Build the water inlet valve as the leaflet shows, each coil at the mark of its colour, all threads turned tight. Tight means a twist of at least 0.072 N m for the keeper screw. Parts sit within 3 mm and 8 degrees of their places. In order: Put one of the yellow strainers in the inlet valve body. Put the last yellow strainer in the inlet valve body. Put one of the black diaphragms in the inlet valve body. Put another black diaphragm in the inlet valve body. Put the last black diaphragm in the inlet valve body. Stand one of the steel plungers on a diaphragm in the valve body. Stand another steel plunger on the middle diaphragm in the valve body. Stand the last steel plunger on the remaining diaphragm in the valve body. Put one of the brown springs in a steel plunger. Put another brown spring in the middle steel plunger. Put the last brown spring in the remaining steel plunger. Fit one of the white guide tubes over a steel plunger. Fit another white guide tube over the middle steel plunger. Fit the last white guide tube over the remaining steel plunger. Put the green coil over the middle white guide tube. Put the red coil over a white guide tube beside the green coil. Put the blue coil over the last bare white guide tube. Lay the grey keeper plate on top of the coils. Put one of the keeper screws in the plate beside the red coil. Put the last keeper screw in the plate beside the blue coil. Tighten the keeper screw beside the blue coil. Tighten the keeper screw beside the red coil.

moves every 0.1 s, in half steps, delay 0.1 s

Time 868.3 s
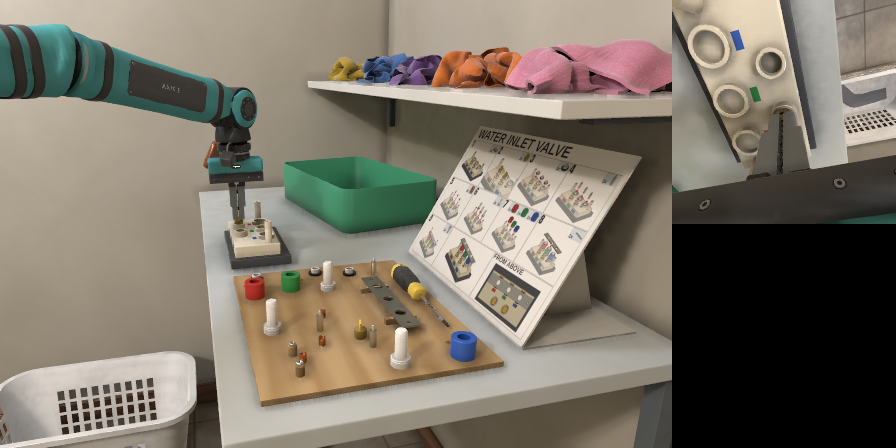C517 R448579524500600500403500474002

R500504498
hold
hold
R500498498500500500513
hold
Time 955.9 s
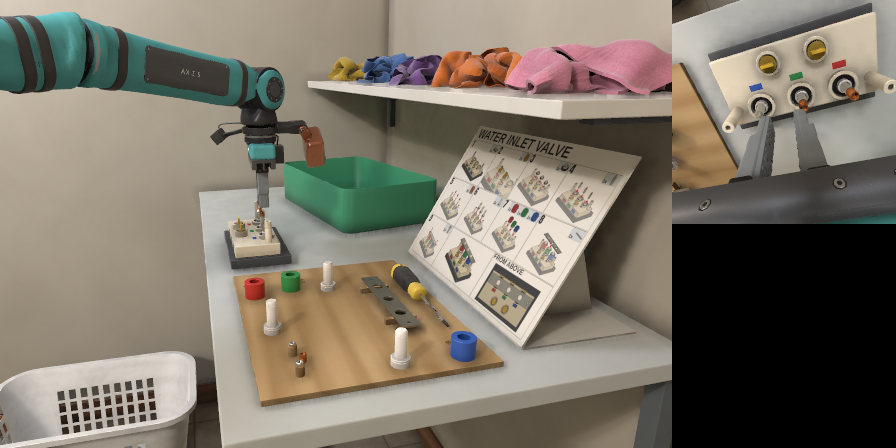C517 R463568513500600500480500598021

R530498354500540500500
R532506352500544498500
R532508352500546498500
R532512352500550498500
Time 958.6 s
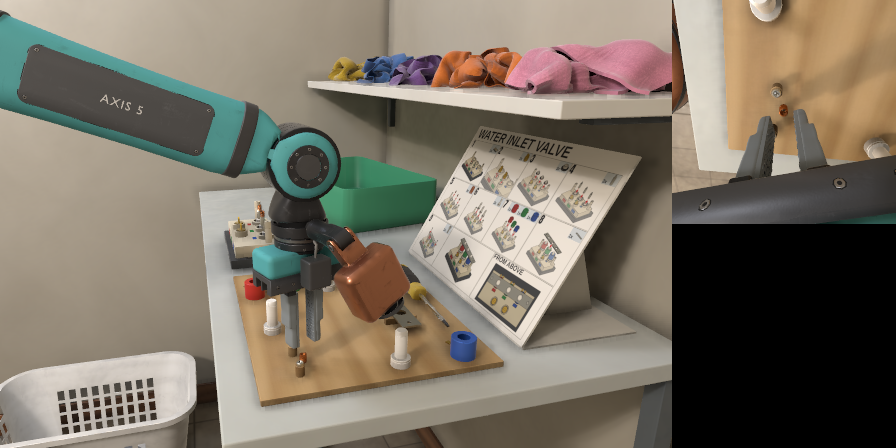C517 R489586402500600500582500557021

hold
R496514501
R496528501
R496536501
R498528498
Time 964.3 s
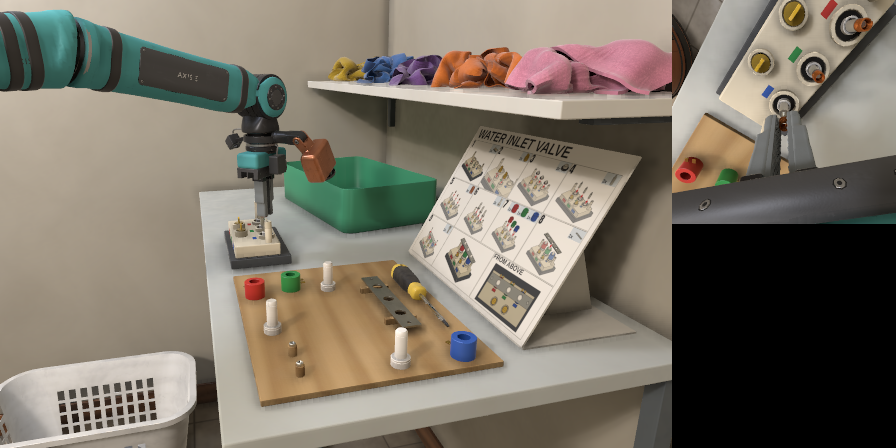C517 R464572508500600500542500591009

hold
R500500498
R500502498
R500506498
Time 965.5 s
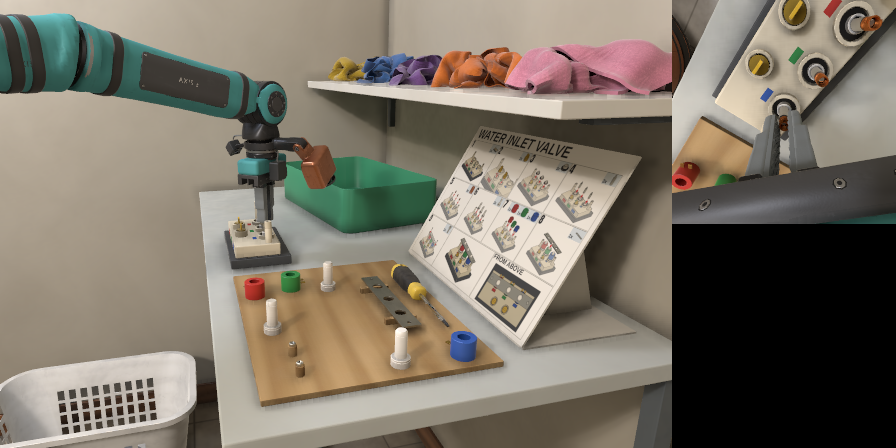C517 R464575508500600500542500591021

hold
R498494498
R498484498
R501474494
R512466477
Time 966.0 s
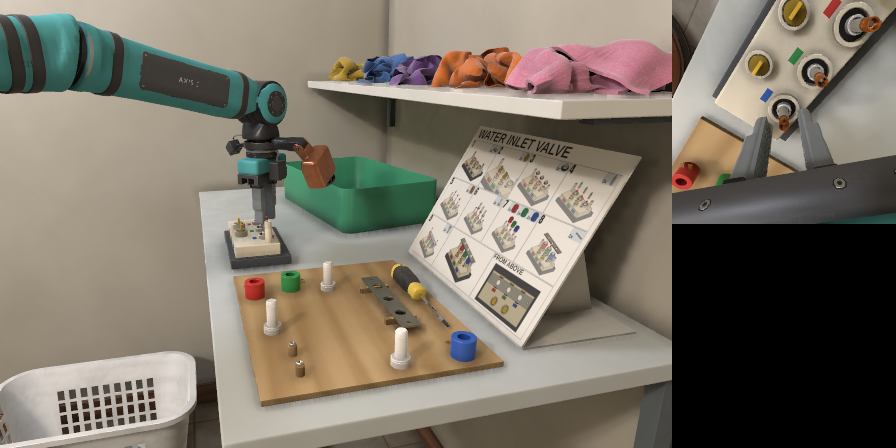C517 R464575508500600500542500591028

R529466456
R549474426
R569486398
R580498382
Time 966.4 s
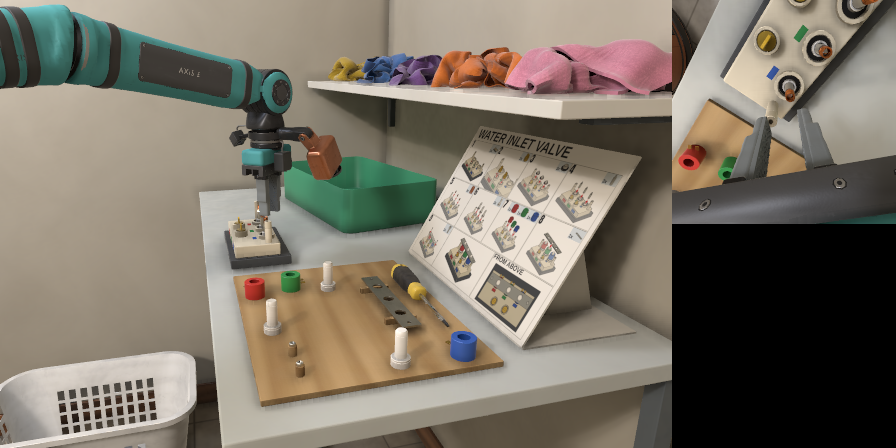C517 R469570502500600500542500591028

R585504375
R583508375
R581512379
R572518393
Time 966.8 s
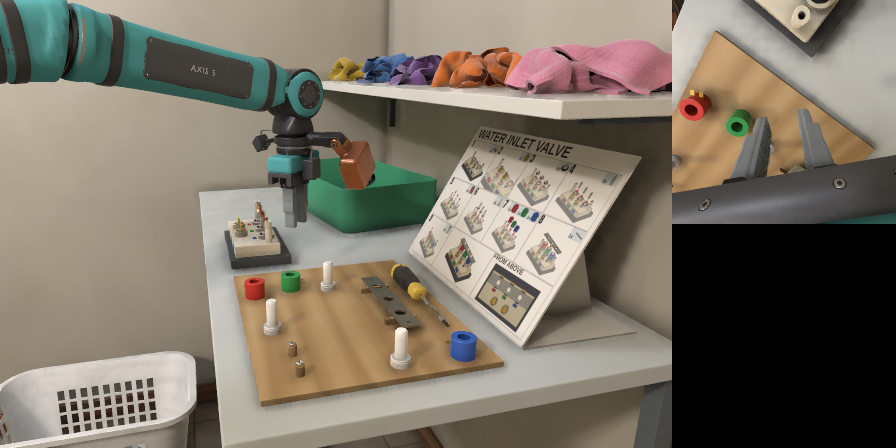C517 R484570481500600500542500591028

R559522410
R539524438
R522526463
R510518486
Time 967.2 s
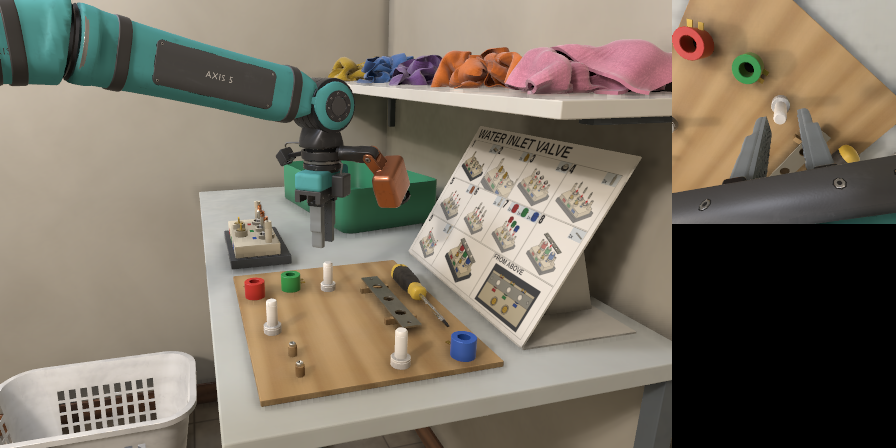C517 R496574464500600500542500591028

hold
hold
R498498498
hold
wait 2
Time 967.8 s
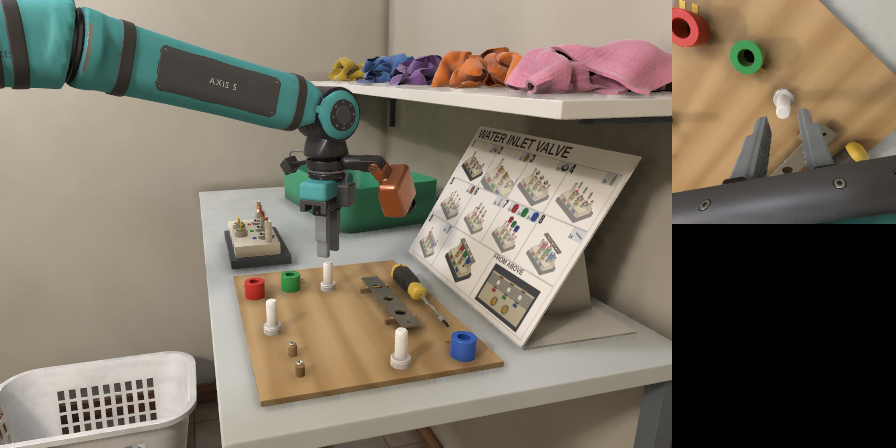C517 R497577462500600500542500591028

hold
R498498500
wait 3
R498518498
R498538498
R498552498
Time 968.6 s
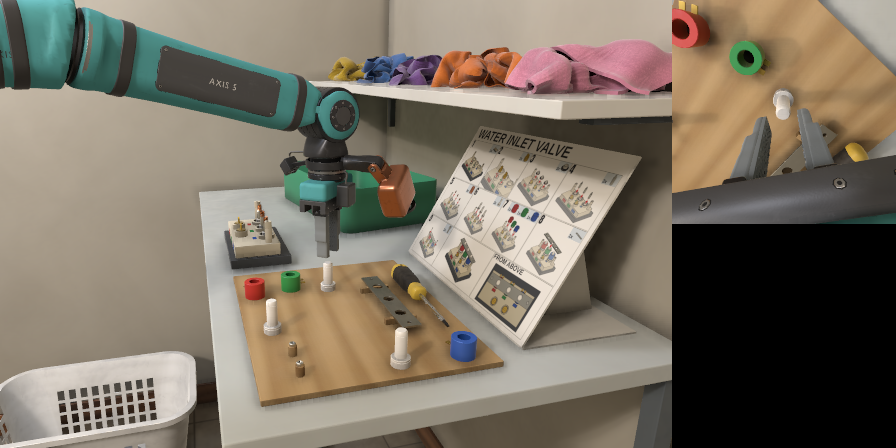C517 R497578462500600500542500591028

R500546498
R500528498
R498512498
hold
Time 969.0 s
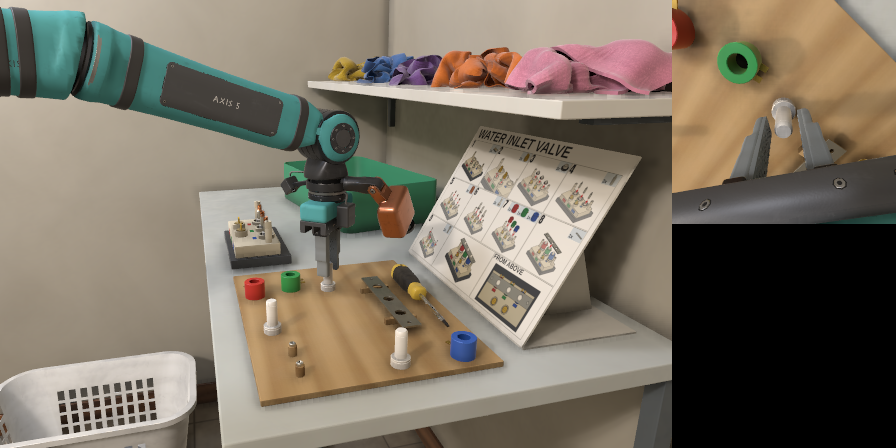C517 R497586462500600500542500591028

hold
hold
R500498500500500500472
hold
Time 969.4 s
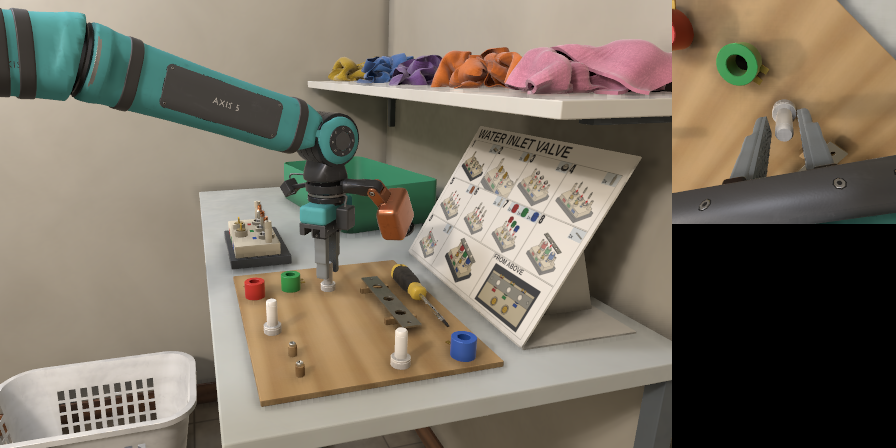C517 R497587462500600500542500591028

hold
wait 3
R498492498
R498482500
R493452507
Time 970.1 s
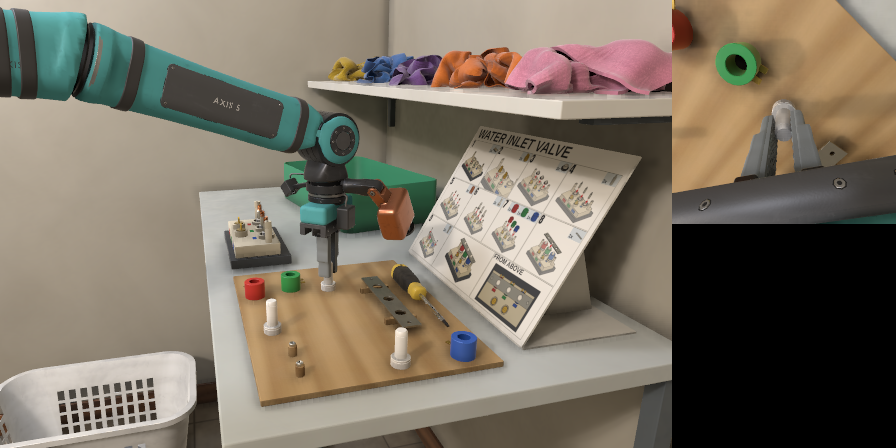C517 R497586462500600500542500591015

R488424521
R471406552
R454406584
R439424611
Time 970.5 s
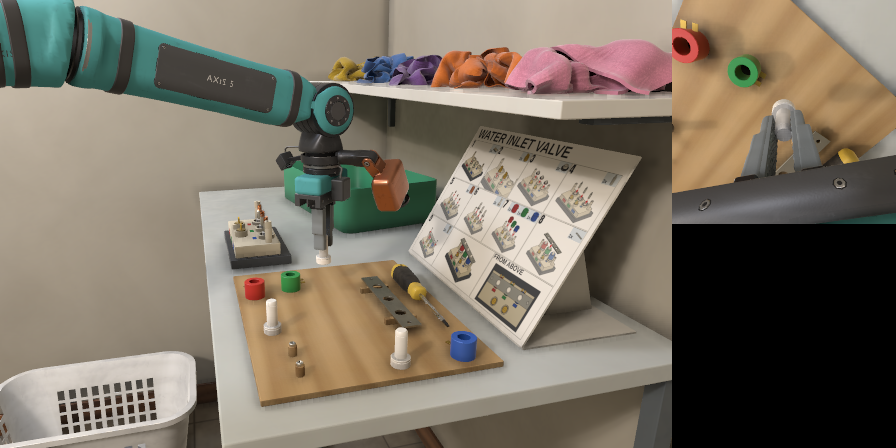C517 R494573468500600500542500591015

R431442624
R427462631
R425472636
R425480636
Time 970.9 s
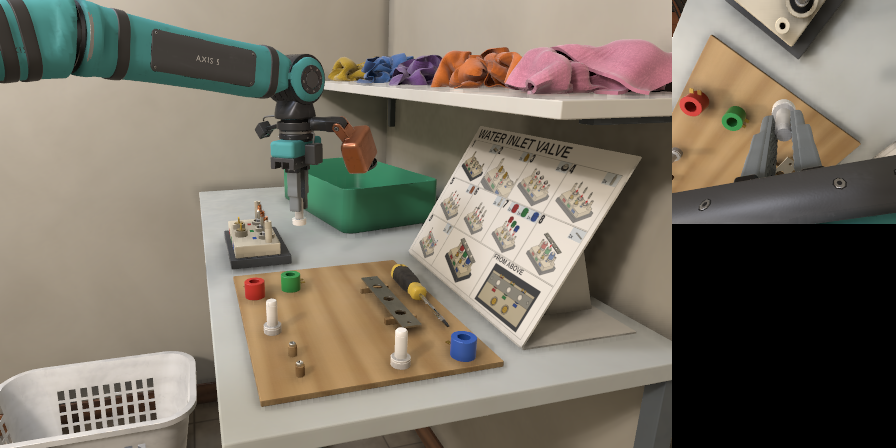C517 R481564490500600499542500591015

R425486636
R425492634
R429494631
R436498618
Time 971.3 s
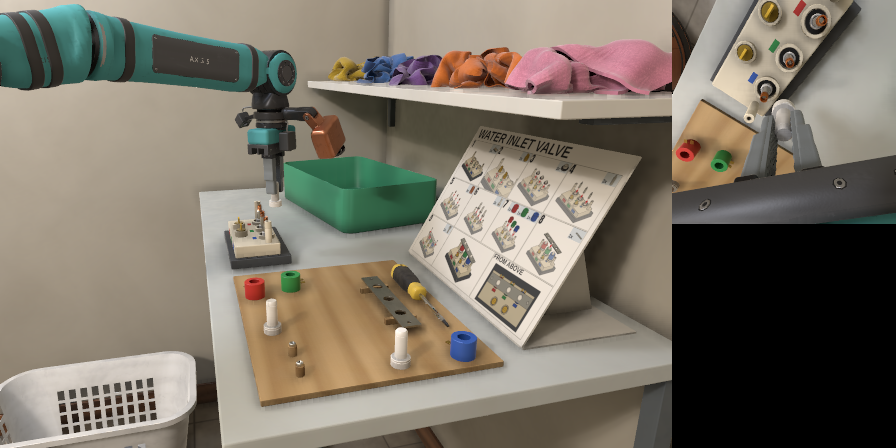C517 R467561515501600499542500591015

R447504597
R463512566
R477516539
R489514516
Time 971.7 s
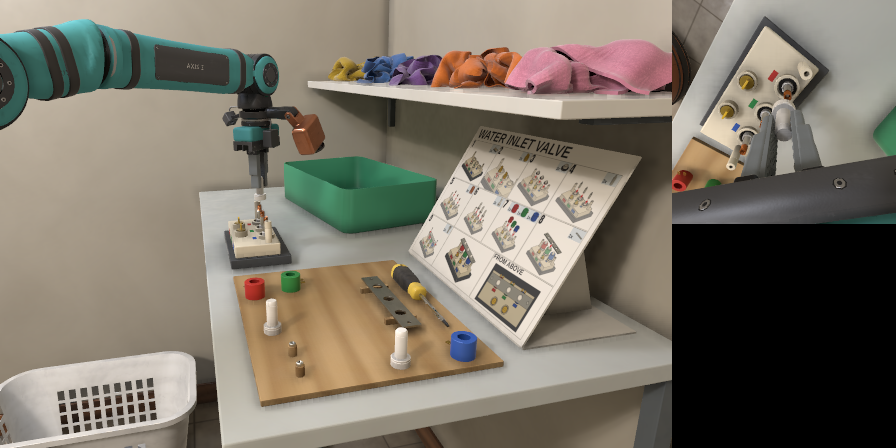C517 R458563532500600499542500591015

hold
hold
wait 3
R501496496
hold
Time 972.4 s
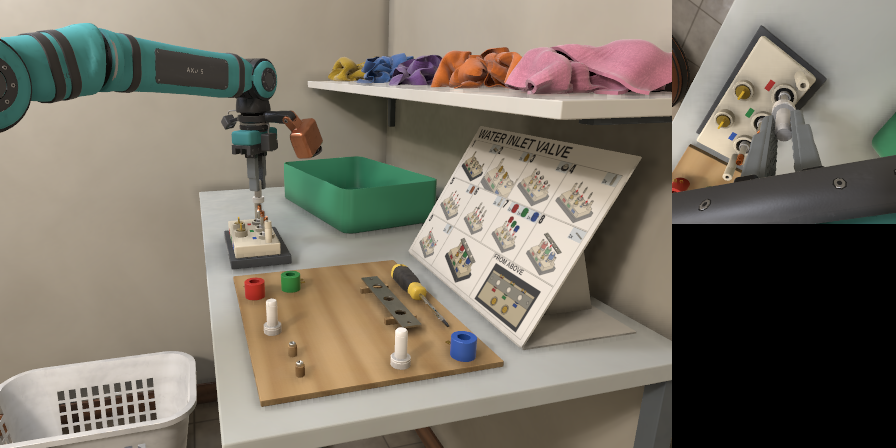C517 R457565533500600500542500591015

R501496496
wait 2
R499500496
R500504498
R500508498
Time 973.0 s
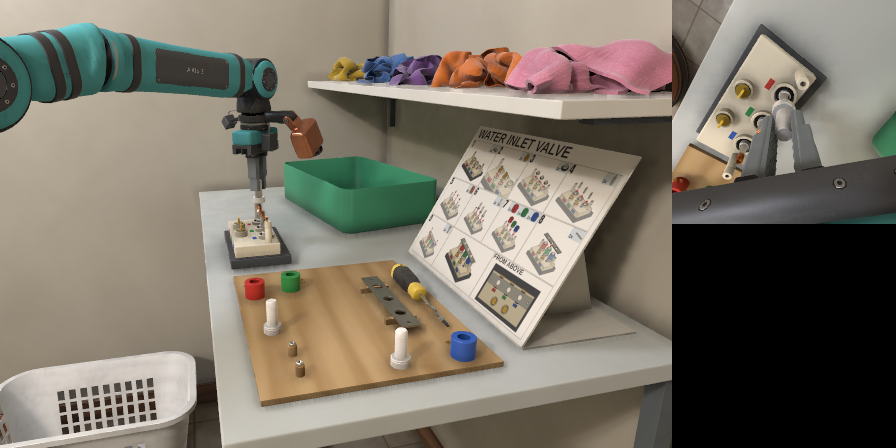C517 R458565533500600500542500591015

R500510498
R500510498
R500510498
R500508498
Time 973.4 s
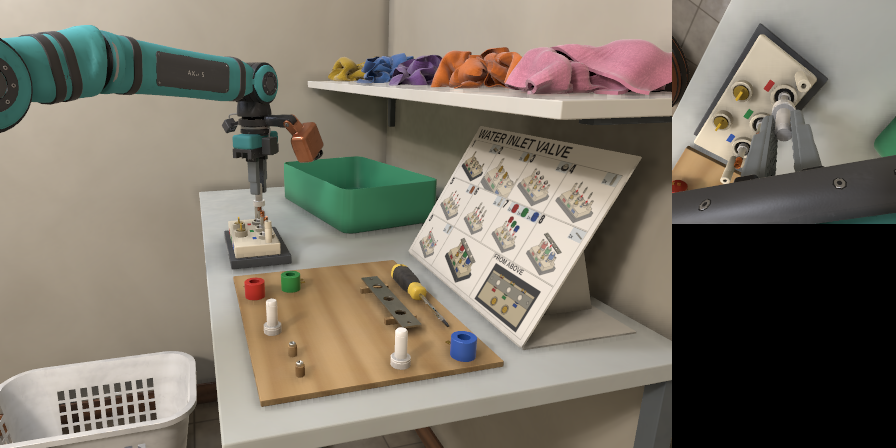C517 R458567533500600500542500591015

hold
R500500498
R500500498
R500502498
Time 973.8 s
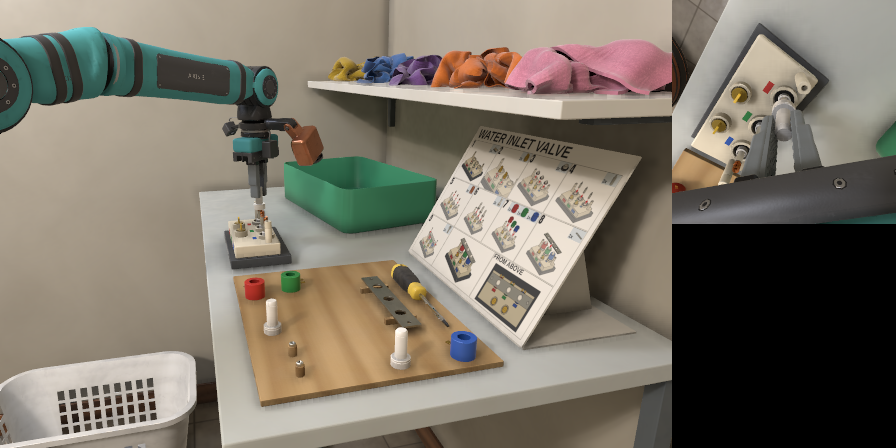C517 R458568533500600500542500591015

R499504496
R499506496
R499508496
R500508498
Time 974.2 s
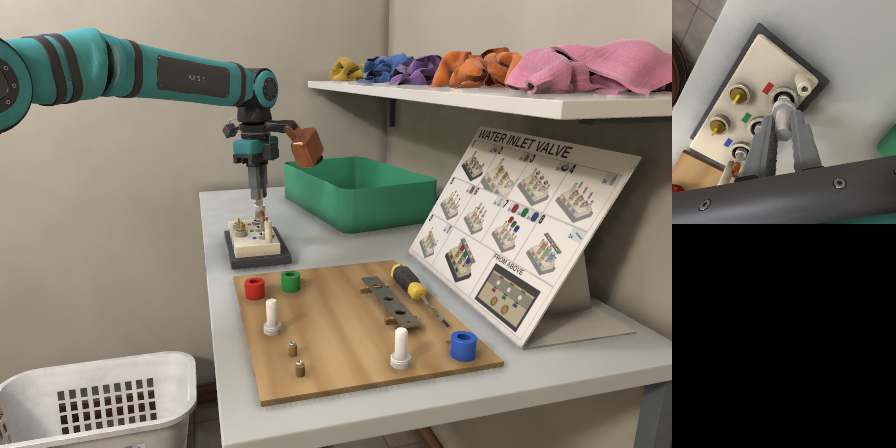C517 R458570533500600500542500591015

R498508498
R498506498
R500504498
R500504498
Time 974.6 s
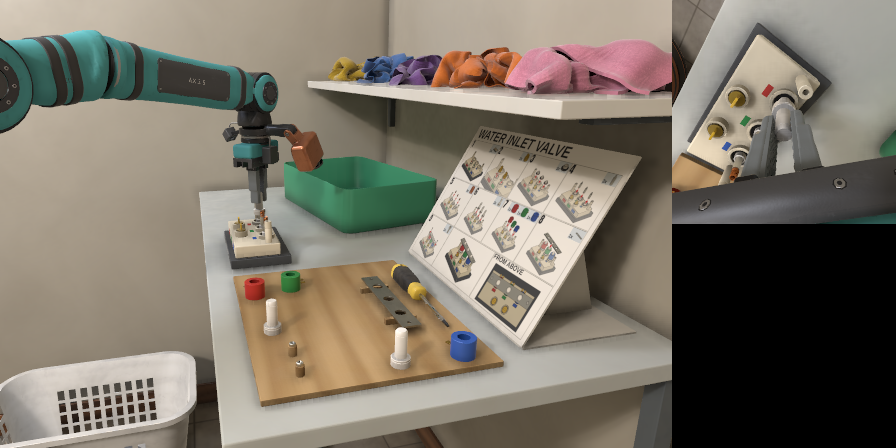C517 R458572533500600500542500591015

R500504498
R500504498
R500504498
R500504498
